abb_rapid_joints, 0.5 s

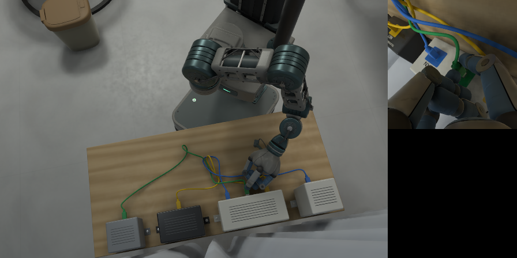R joints -10 -96 58 111 62 21 1, 423 350 56, 86 -3 -50, 5 100 2, 0, tips 0 22 127, 27 0 164, 0 -18 95, 4 0 148. Torso joints 563. Base. Camera 632 345 1211, -23 -23 -95, -59 81 -5
MoveAbsJ [-10.2,-95.7,57.9,111.2,61.6,20.8,1.0], vmax, fine, tool0;
g_MoveTo 0.0;
Set_thumb [0.0,22.2,126.9];
Set_index [26.9,0.0,164.0];
Set_middle [0.0,-18.3,94.8];
Set_ring [3.7,0.0,147.6];
Set_torso [562.9];
Set_base [0.0,0.0,0.0];

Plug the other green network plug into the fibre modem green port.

MoveAbsJ [-10.3,-95.2,58.1,110.8,61.8,20.6,0.8], vmax, fine, tool0;
g_MoveTo 0.3;
Set_thumb [0.0,28.8,120.3];
Set_index [17.6,0.0,161.1];
Set_middle [0.0,-23.3,94.8];
Set_ring [10.8,0.0,142.5];
